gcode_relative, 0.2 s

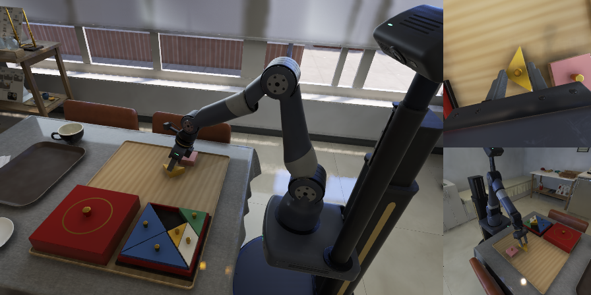R 557 -75 807, 40 -1 -91, -2 -100 0, 40. Base. Camera 246 721 1496, 12 -80 -58, -98 -18 4

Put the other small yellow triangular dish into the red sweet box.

G91 G1 X-0.2 Y-0.4 Z-3.0 A0.0 B0.0 C0.0 S5.0
